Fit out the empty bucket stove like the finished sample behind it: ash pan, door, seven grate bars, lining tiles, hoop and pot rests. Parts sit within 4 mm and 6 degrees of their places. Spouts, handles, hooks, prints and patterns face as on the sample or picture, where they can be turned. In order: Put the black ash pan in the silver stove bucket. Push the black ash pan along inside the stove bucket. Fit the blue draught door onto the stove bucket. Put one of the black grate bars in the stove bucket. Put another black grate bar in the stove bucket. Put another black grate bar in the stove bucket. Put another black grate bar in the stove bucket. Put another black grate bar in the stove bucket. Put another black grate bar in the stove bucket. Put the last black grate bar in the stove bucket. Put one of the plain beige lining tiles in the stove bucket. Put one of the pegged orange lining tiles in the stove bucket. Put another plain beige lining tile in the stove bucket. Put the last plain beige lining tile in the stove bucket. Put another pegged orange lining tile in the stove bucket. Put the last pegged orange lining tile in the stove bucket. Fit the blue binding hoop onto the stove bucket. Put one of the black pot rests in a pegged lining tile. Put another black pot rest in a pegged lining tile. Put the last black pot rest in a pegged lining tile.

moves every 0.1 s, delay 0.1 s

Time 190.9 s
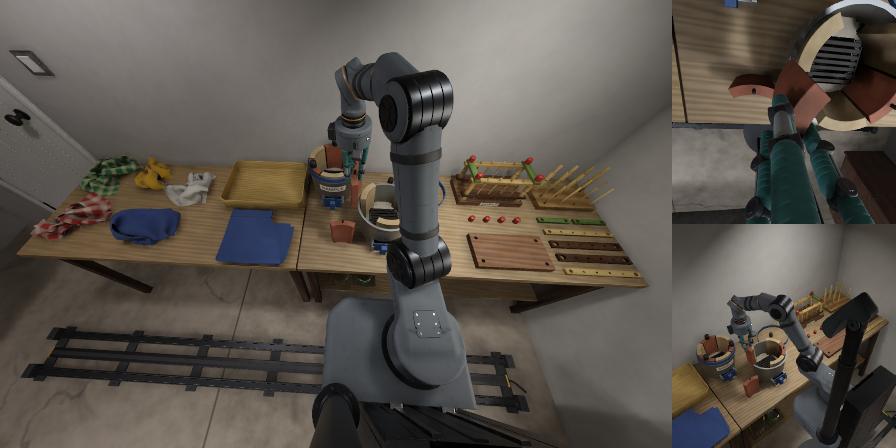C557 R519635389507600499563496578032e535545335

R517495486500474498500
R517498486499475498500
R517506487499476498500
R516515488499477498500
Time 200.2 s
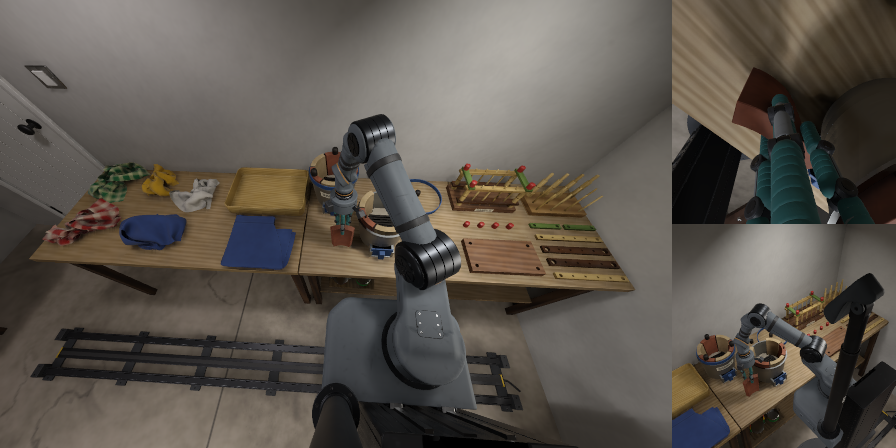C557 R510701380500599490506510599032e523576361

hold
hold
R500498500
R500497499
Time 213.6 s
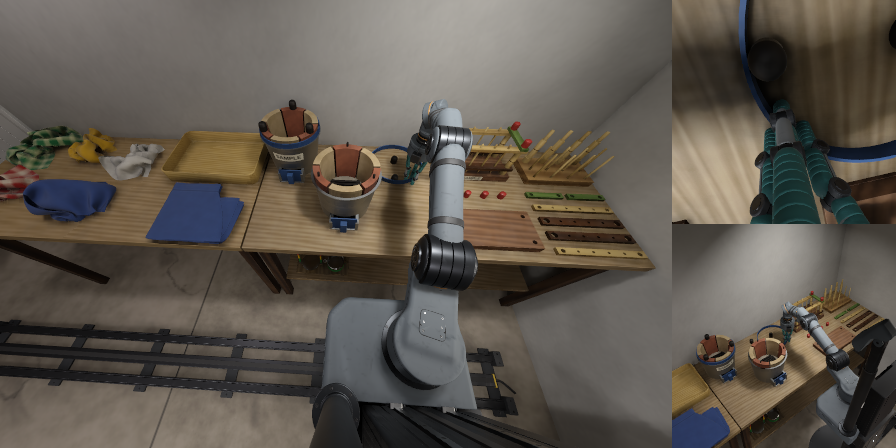C557 R583676425500600500456500590015e572589369

hold
hold
hold
R500498501
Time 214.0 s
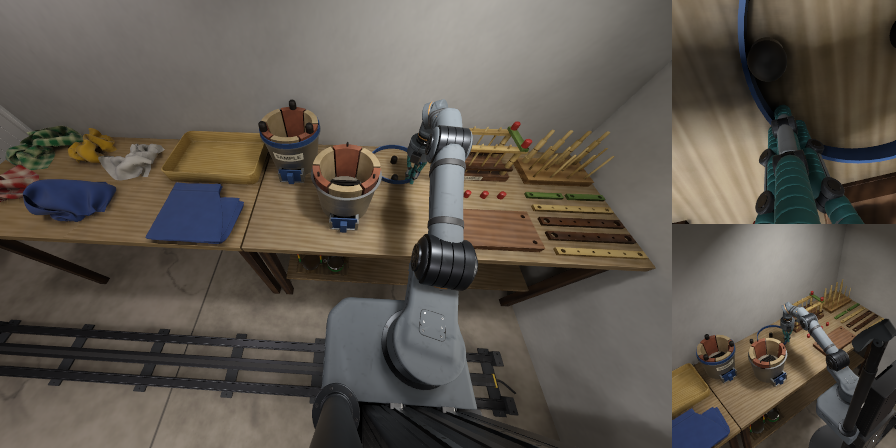C557 R583676424500600500456500590010e572589369

R500494501
R500488501
R500483501
R500484502
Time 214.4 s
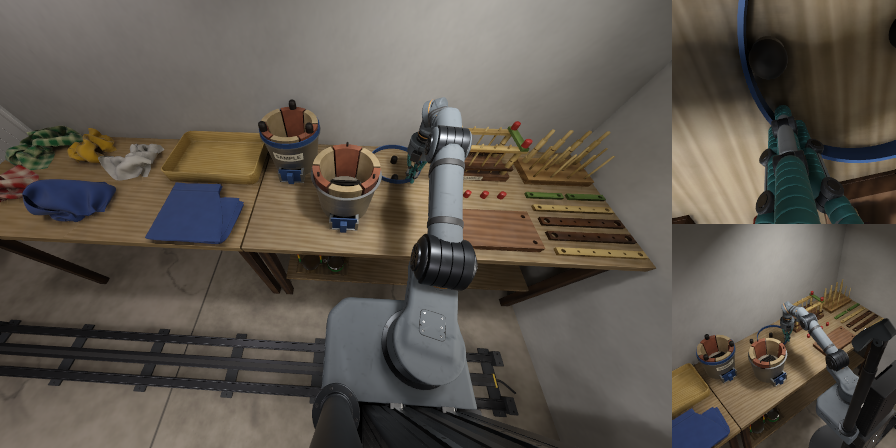C557 R583673424501600498456502590010e571588368

R500490501
hold
hold
R501498502
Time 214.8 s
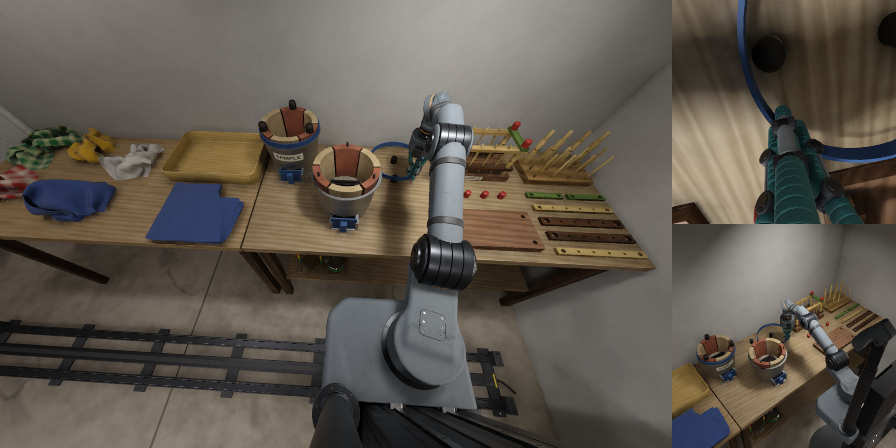C557 R583670424501600499456502590010e571587368

R501498502502500501500
hold
R500498501502500501500
hold
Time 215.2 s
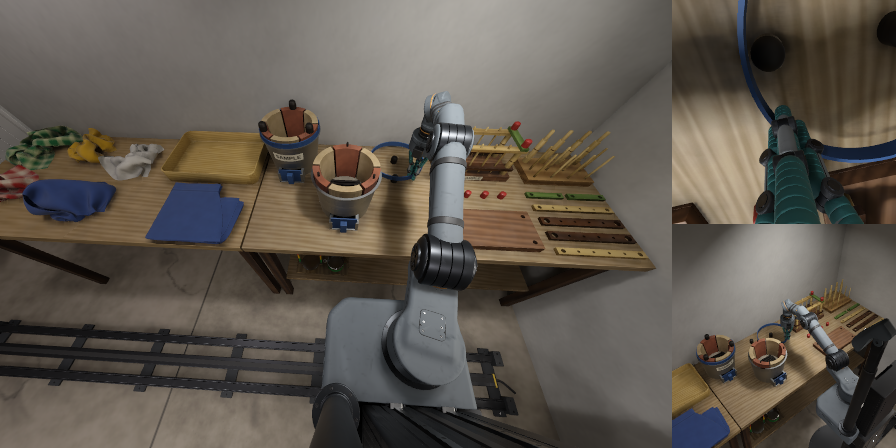C557 R583670424501600499456501590010e572586368

R500498502502500501500
hold
R500498501
hold
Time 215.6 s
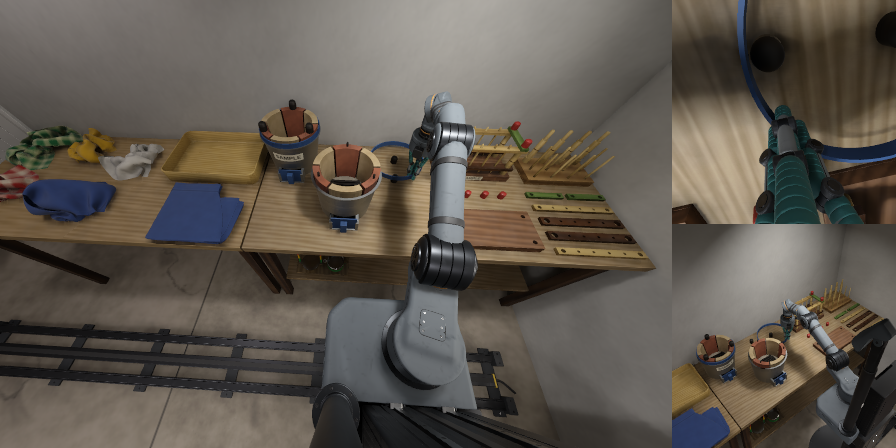C557 R583670424500600500456500590010e572586367

hold
R500491501
R500482501
R500468501
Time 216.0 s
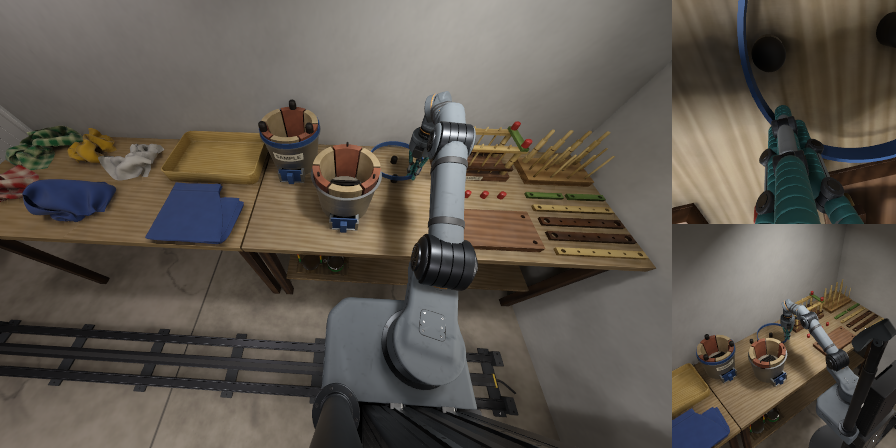C557 R583668424500600500456500590010e572584367

R498457499
R496450498501501501500
R493447495501502501500
R489448492501503501500
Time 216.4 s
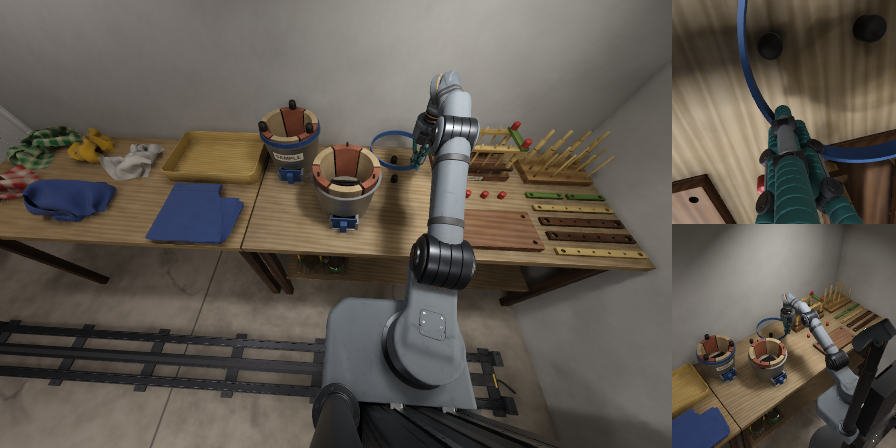C557 R582650423500600500457500590010e570578365

R484449488501503501500
R478453484500504500500
R473457480500505500500
R468464477500506501500
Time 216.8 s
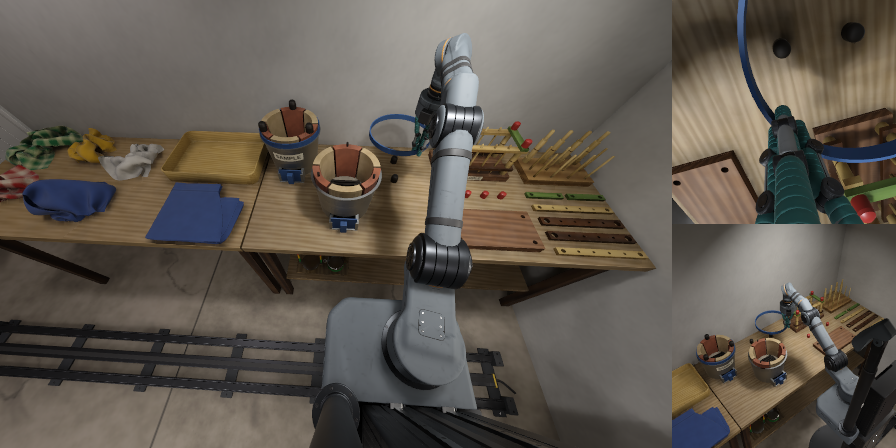C557 R574629417500600500462500592010e564567359

R465470473500507501500
R462477470500508501500
R459482469500508501500
R458486468500508501500
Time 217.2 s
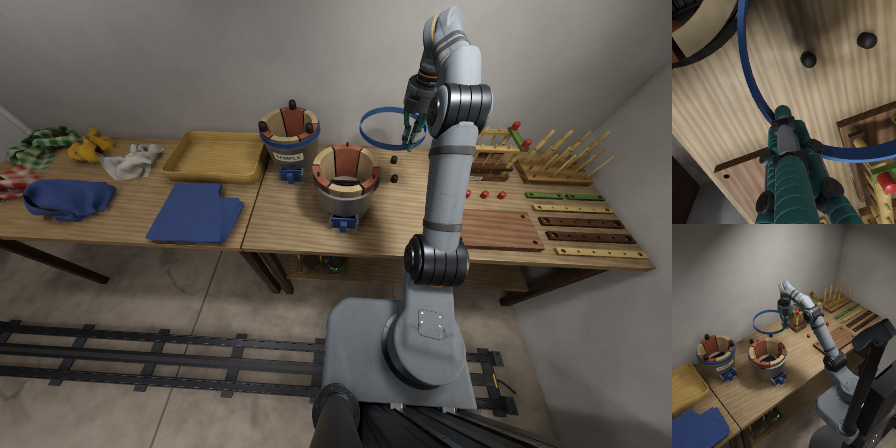C557 R559618405500600499473501596010e555552346

R458488468499508501500
R459488468499508501500
R458488468500508501500
R458488468500508501500
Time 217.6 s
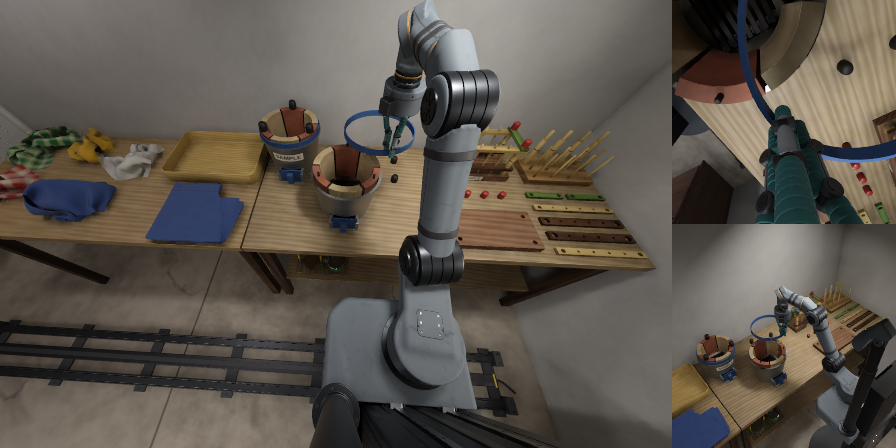C557 R541613391500600497485503599010e546543334

R458489468500507501500
R458491468500507501500
R459494468500508500500
R461501470500508500500
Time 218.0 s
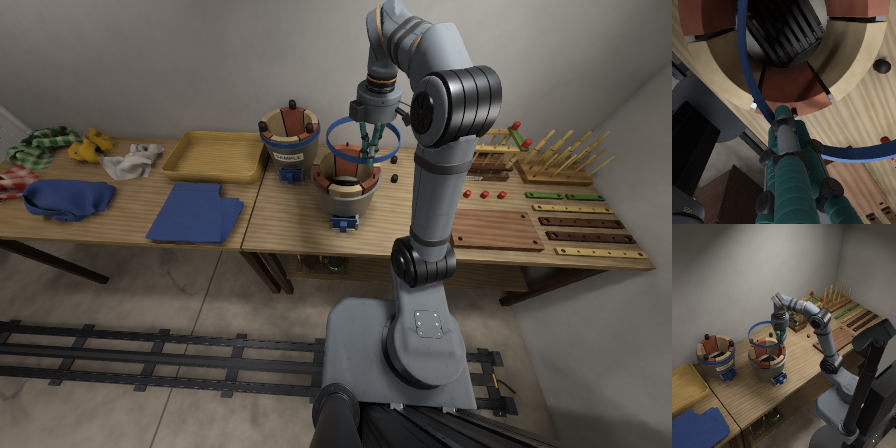C557 R522610377500600496497504600010e539539323

R466508474500506501500
R478512484500504501500
R490512493
R498507498
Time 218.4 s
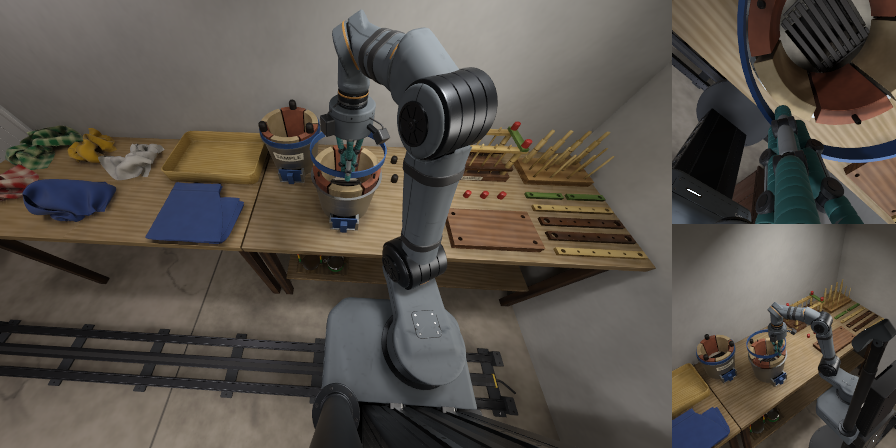C557 R510613368499600494506506600010e535538319

hold
hold
hold
hold
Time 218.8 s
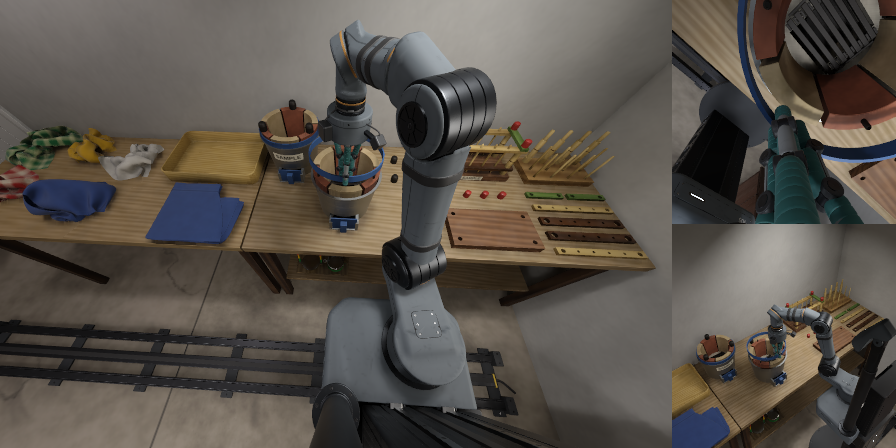C557 R510615368499600494506506600010e535538319

R500499501502500499500
R501502500
R502507500501500499500
R502510500500500499500
R501511500500500499500
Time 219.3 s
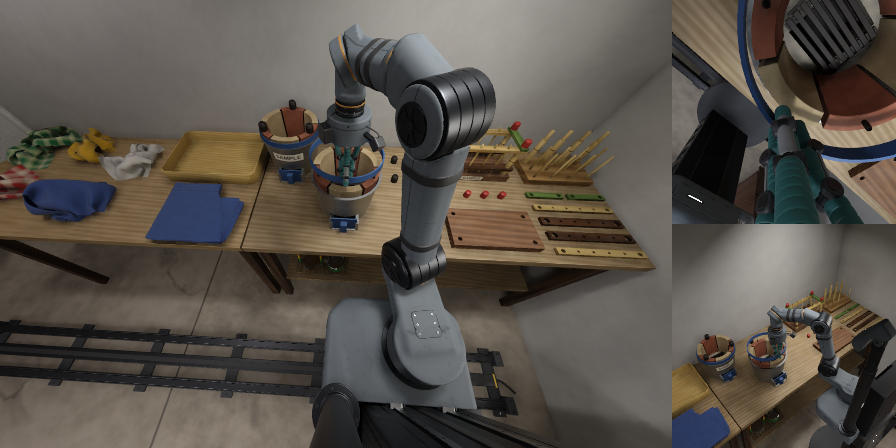C557 R510618368500600493506507600010e535538320

R500510500500500500500
R500509500499500500500
R501508500499500500500
R500508499500500500500
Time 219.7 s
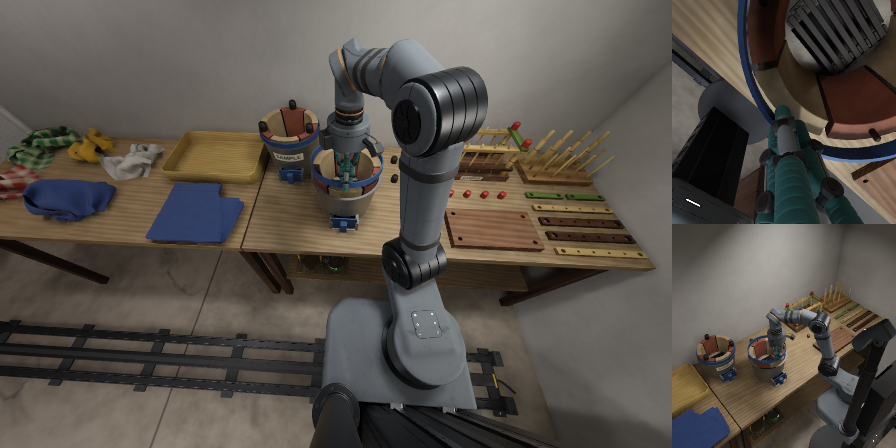C557 R510623368501599490506510599010e534539323

R500506498
R500504499501500500500
R500502500
hold
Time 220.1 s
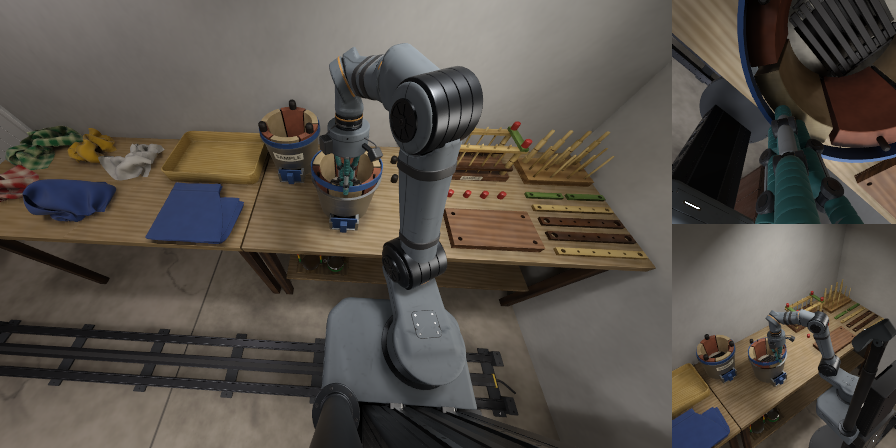C557 R510626367500599488506512599010e534540323

hold
hold
R500501500499500499510
R500501500499500499505
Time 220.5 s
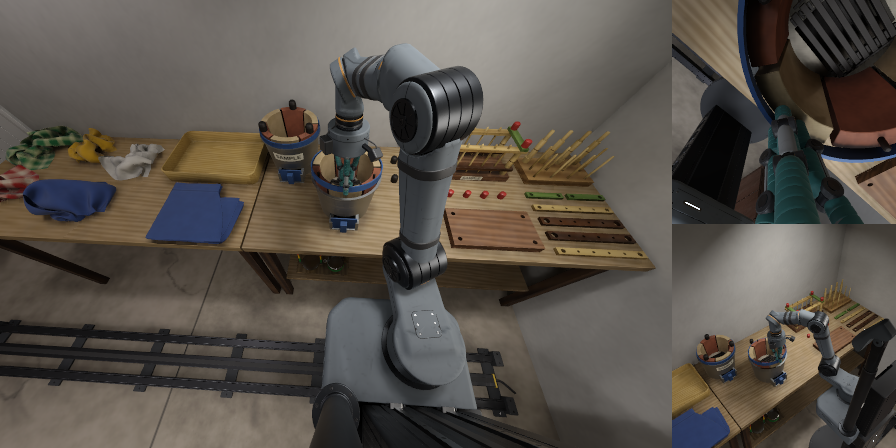C557 R510626367500599488506512599012e533540324

hold
R500502500501500500500
hold
R500502500
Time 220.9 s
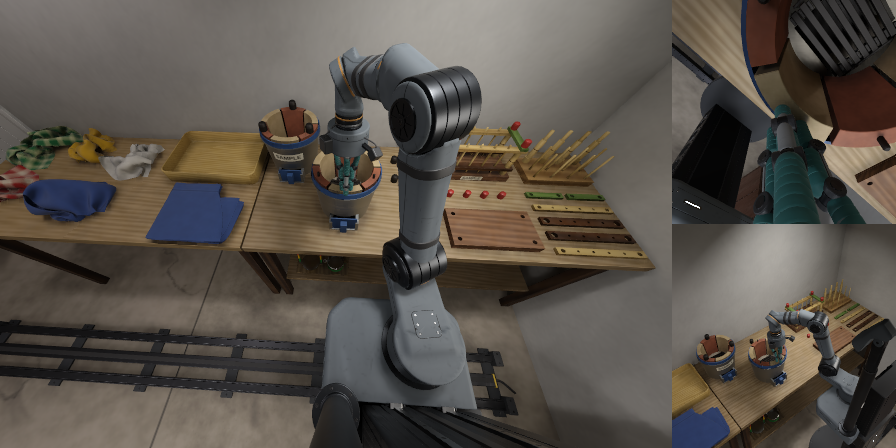C557 R510626367500599488506512599015e534540324

hold
hold
R500495500
R501487501
R506476506502502500500
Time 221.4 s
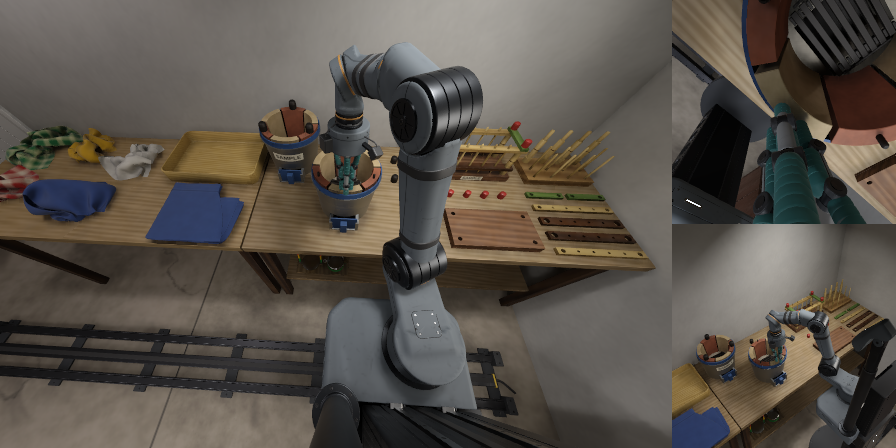C557 R511623367501599488506512599015e534539323

R513470512504506500500
R524476523507511500500
R534487532510515500532
R539496537512517501500
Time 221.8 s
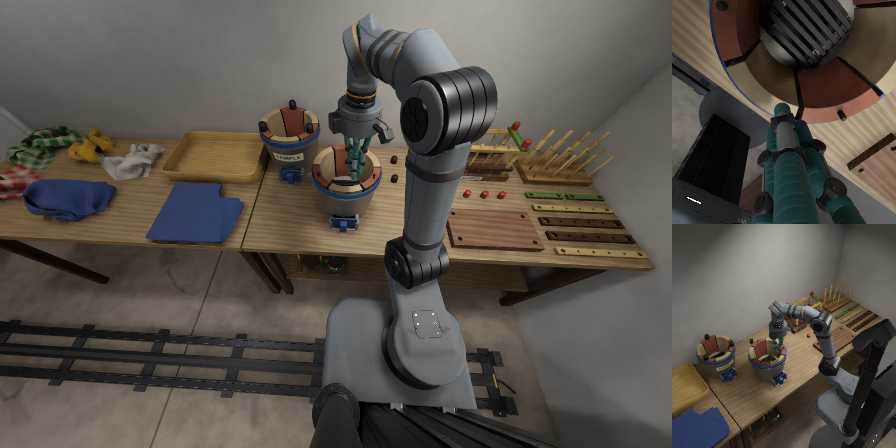C557 R520613377499600499521501598016e539539322

R538501537513517502500
R537505537513517503500
R538507537512517503500
R538508537512517504500
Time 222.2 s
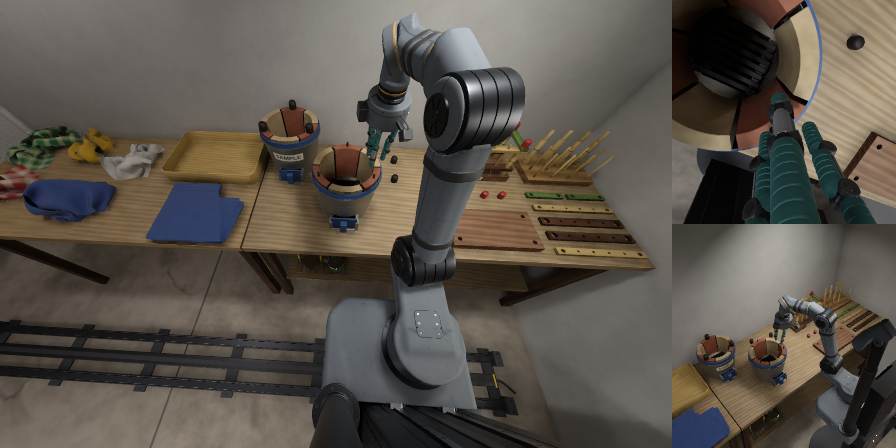C557 R537615393498599517545486588045e546539322

R537510536513517505500
R537514535512516506500
R535518534512515506500
R532526532511513506500
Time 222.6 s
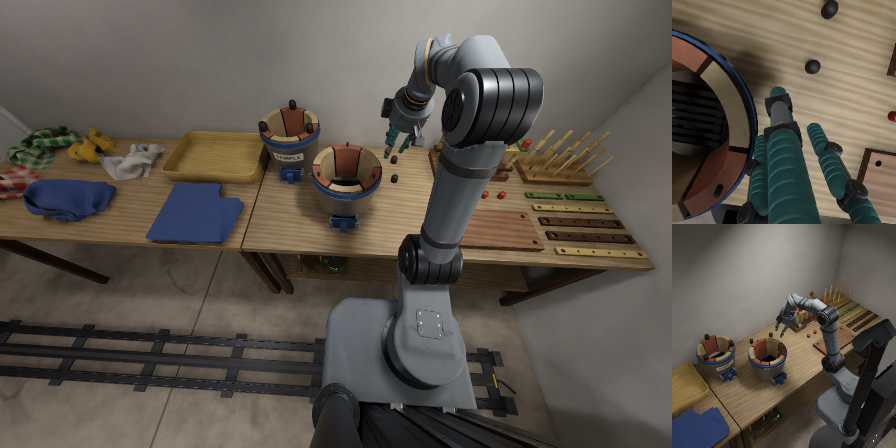C557 R553621408496594534566477571047e553540325

R528533528510512506500
R524539523508510505500
R519544519507508504500
R514547514505506504500
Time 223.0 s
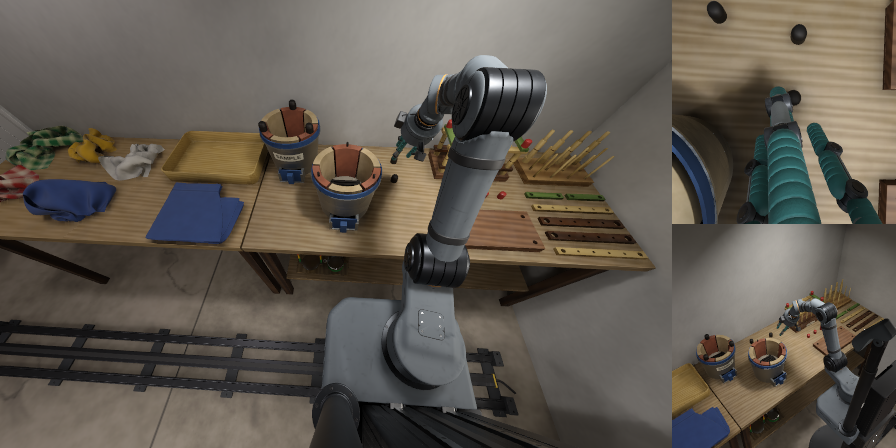C557 R563637418495589545578475558047e560544333

R510549510504504503500
R506548506503503501500
R504545503
R501534500501501500500
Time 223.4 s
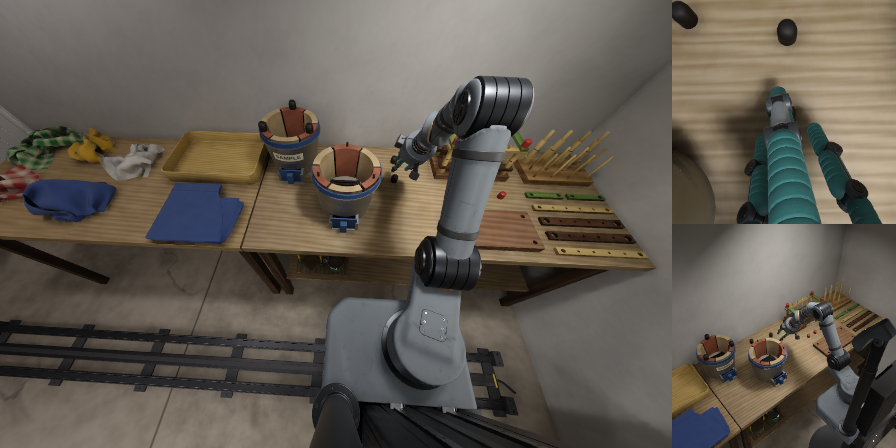C557 R567658422495587549581475553047e567552344

R500521499
R499509499
hold
hold
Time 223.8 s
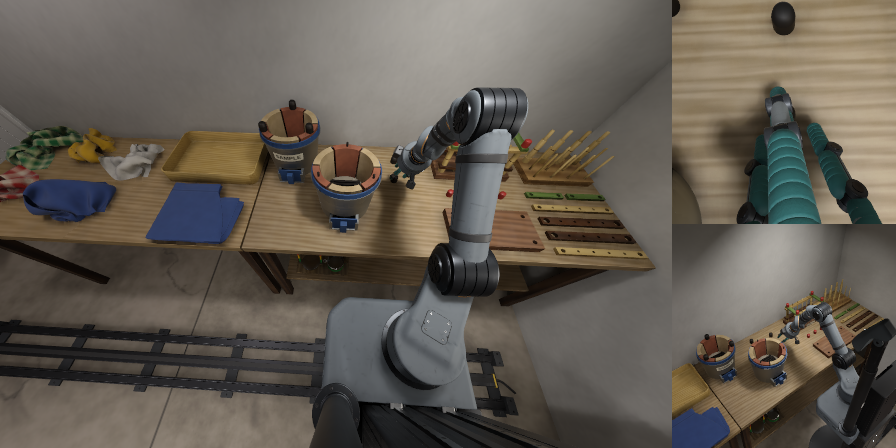C557 R567663421495587550581475552047e569555345

hold
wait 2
R500501501
hold
hold
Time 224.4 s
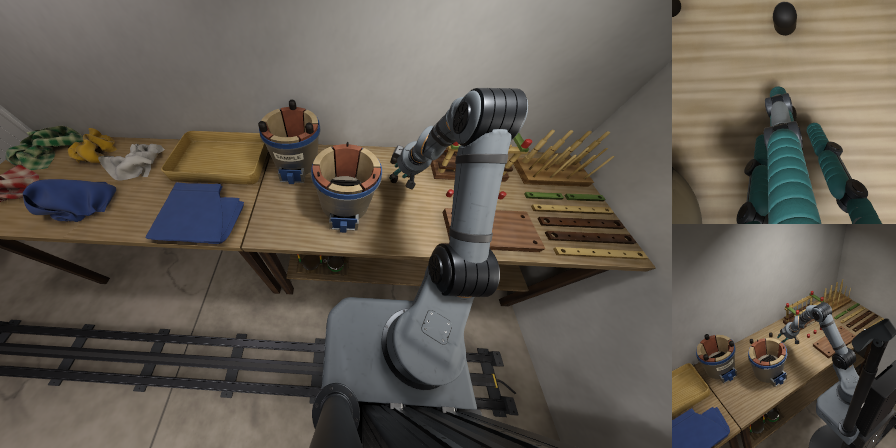C557 R567663422495587549581475552047e569556345

hold
R499508506
R499517511
R499519512
R499515509
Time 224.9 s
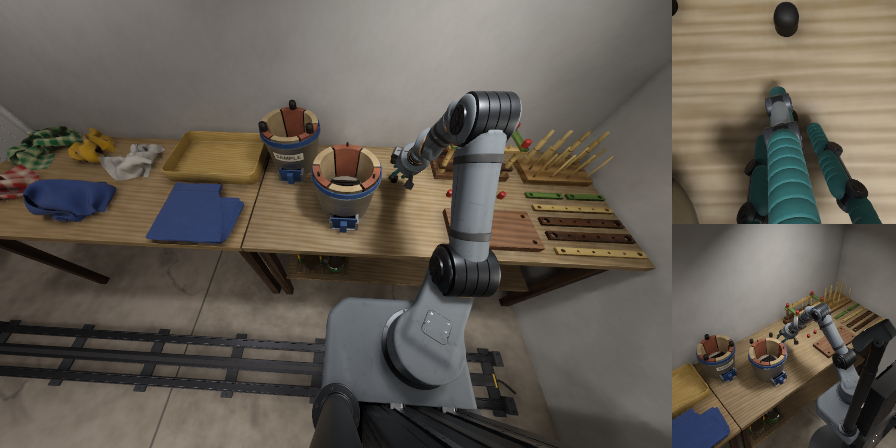C557 R567668424495587549581475552047e569561350

R499510506
R499508505
R500505504500500501500
R499502502
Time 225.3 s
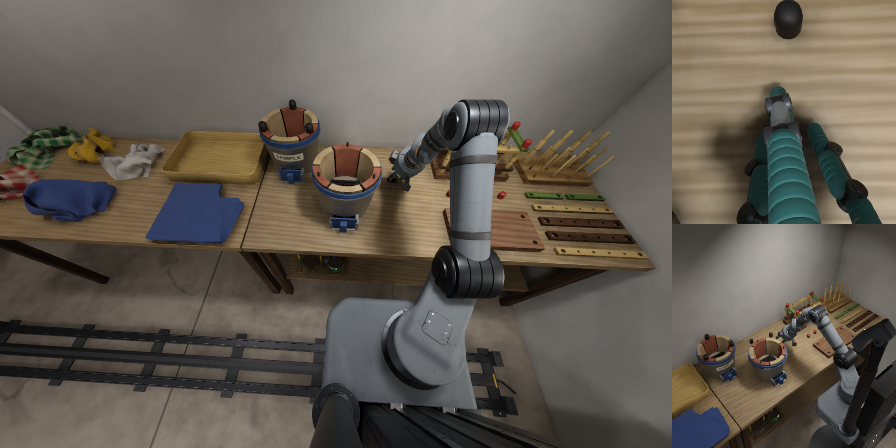C557 R566673427495587549581475552047e570564352

hold
hold
hold
R501500500500500500460
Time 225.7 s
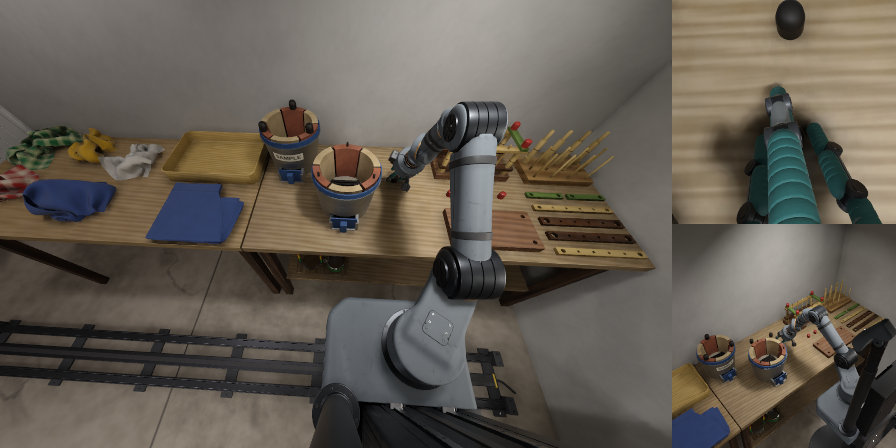C557 R566673427495587549582475552047e570565352

R501500500500500500460
R500500500500500500460
R500500500500500500460
hold
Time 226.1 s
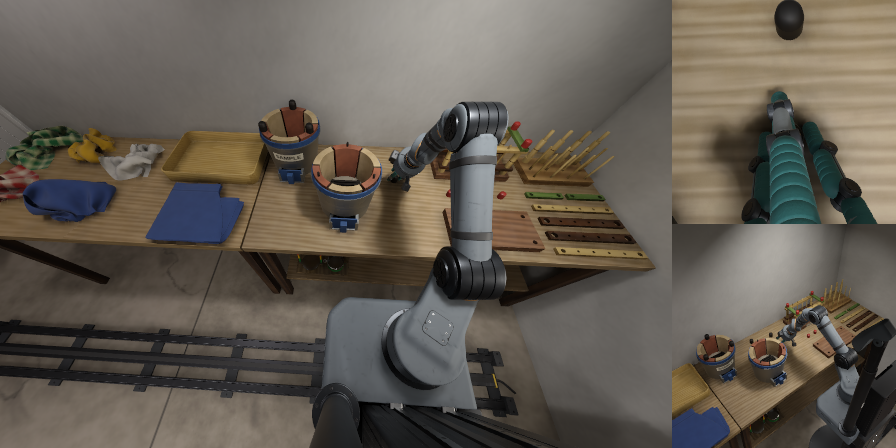C557 R566673427495587549581475552035e570565352

hold
R500499500
R500495500
R500491500
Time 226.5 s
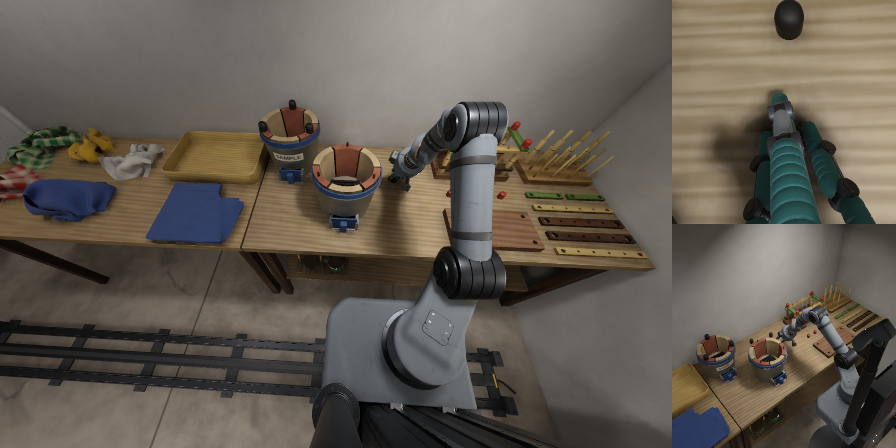C557 R566673427495587549581475552034e570565352

R500486500
R500484500
R500489499
hold
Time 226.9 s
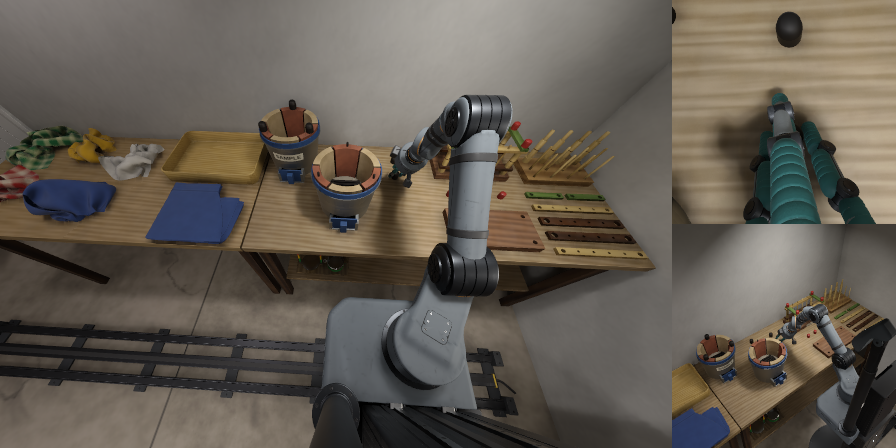C557 R566668427494587549582476553034e569561351

hold
hold
R499492500
R499483500
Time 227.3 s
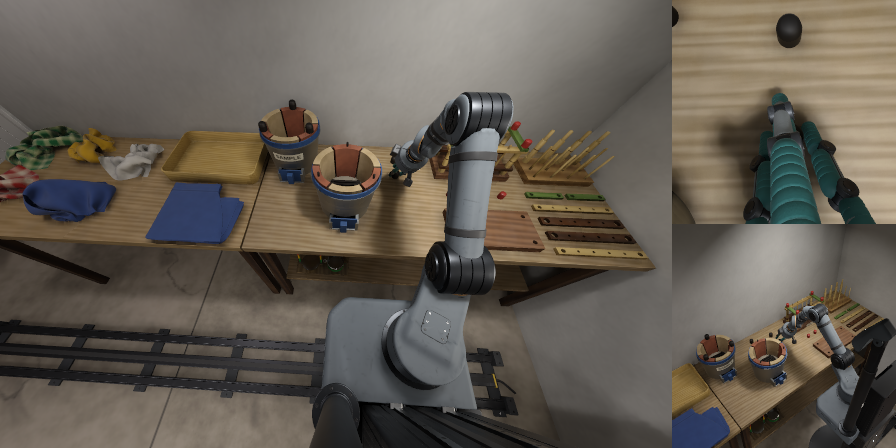C557 R566667427494587549582475552034e568560350

R496470500
R493459500
R487453498500500499500
R481452497e473480478
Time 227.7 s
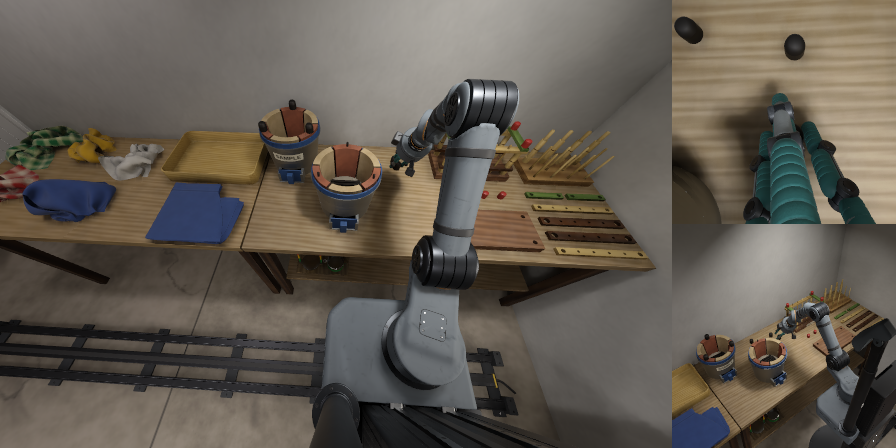C557 R563649427494587550581475553034e562550344

R475454497
R469457497
R465460496
R461463496
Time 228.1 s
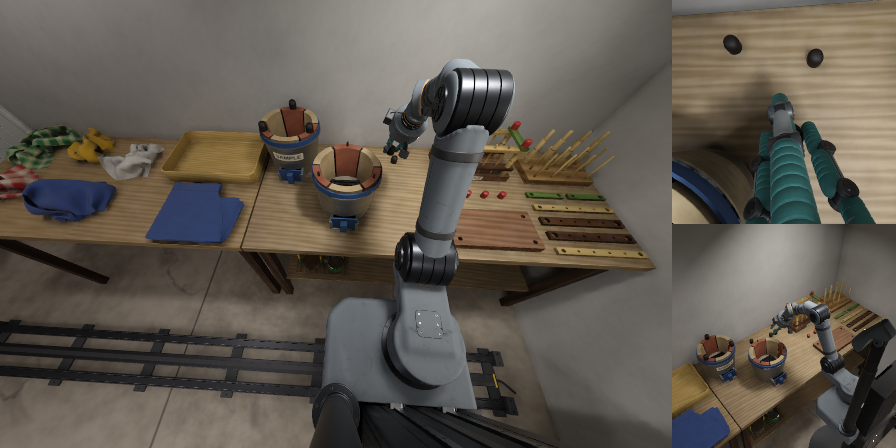C557 R550630426495587550581475553034e550544335

R457467496500499499500
R455470496
R453473496
R453477495
